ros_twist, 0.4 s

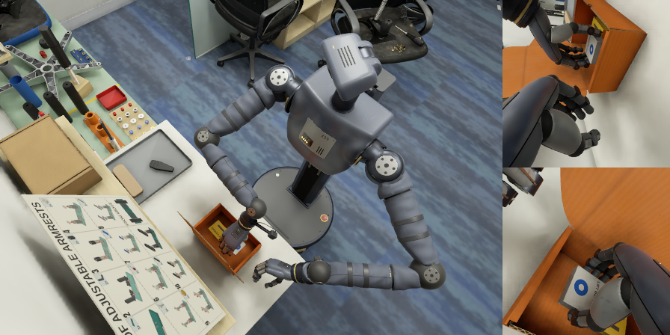R 511 30 806, 0 0 -100, 100 2 0, 53, tips 15 11 124, 21 79 125, 4 80 125, -13 80 122, -27 76 109. L 533 195 857, 67 -1 -74, -2 100 -4, 23, tips 15 -28 124, 21 -66 125, 4 -66 126, -12 -67 122, -28 -70 110. Base. Camera 722 204 2015, -36 -28 -89, -71 70 7

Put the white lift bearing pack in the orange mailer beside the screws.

right_twist: {linear: {x: 0.000, y: -0.001, z: -0.105}, angular: {x: 0.00, y: 0.00, z: 0.00}}
right_gripper: {position: 0.038}
right_thumb: {thumb_x: -0.001, thumb_y: -0.015, thumb_z: 0.004}
right_index: {index_x: 0.000, index_y: 0.009, index_z: 0.002}
right_middle: {middle_x: 0.000, middle_y: 0.004, middle_z: 0.003}
right_ring: {ring_x: 0.000, ring_y: 0.000, ring_z: 0.000}
right_little: {little_x: 0.000, little_y: 0.000, little_z: 0.000}
left_twist: {linear: {x: 0.000, y: 0.000, z: 0.000}, angular: {x: 0.00, y: 0.00, z: 0.00}}
left_gripper: {position: 0.024}
left_thumb: {thumb_x: 0.000, thumb_y: 0.000, thumb_z: 0.000}
left_index: {index_x: 0.000, index_y: 0.000, index_z: 0.000}
left_middle: {middle_x: 0.000, middle_y: 0.000, middle_z: 0.000}
left_ring: {ring_x: 0.000, ring_y: 0.000, ring_z: 0.000}
left_little: {little_x: 0.000, little_y: 0.000, little_z: 0.000}
cmd_vel: {linear: {x: 0.000, y: 0.000}, angular: {z: 0.000}}
